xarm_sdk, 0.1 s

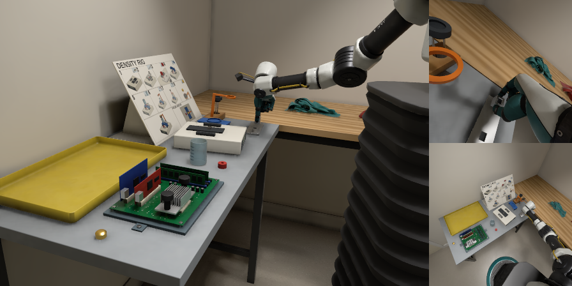R 333 -726 33, 7 -1 -100, -19 -98 0, 7, tips 15 31 124, 16 63 125, 6 44 69, -9 40 61, -21 39 55. Base. Camera 426 657 396, 6 -94 -33, -100 -7 4
arm.set_servo_cartesian([333.2, -725.6, 32.9, -179.9, -3.9, -10.9])
arm.set_gripper_position(61)
arm.move_thumb(15.3, 31.4, 124.4)
arm.move_index(16.0, 63.0, 125.1)
arm.move_middle(6.4, 43.8, 69.1)
arm.move_ring(-9.5, 40.0, 61.3)
arm.move_little(-20.5, 39.1, 54.9)
base.move(0.0, 0.0, 0.0)

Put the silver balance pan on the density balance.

arm.set_servo_cartesian([333.5, -725.9, 48.5, -179.9, -3.9, -10.9])
arm.set_gripper_position(0)
arm.move_thumb(17.0, 48.1, 119.3)
arm.move_index(18.2, 47.1, 120.0)
arm.move_middle(6.4, 43.7, 67.0)
arm.move_ring(-9.6, 40.1, 59.1)
arm.move_little(-20.5, 39.1, 53.2)
base.move(0.0, -0.1, 0.0)
